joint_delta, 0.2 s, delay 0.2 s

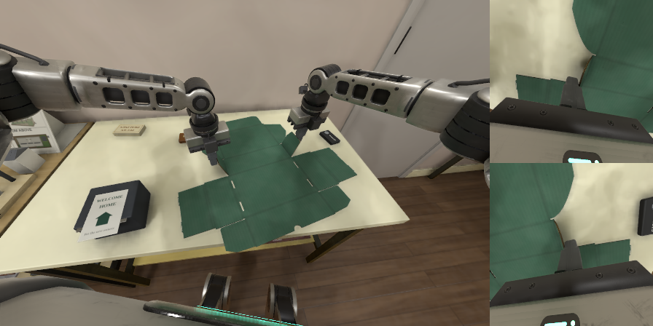R joints 89 18 -99 58 94 -75 11, 588 -115 62, 9 6 -99, 48 -88 -1, 0. L joints 96 39 -108 102 92 -75 91, 441 156 62, 0 -1 -100, 48 -88 1, 0. Torso joints 349. Base. Head 8 49. Camera 117 11 440, 65 9 -75, 14 -99 0

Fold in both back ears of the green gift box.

R477482514528521517541500 L470438509438494560505500 T499 B500500500
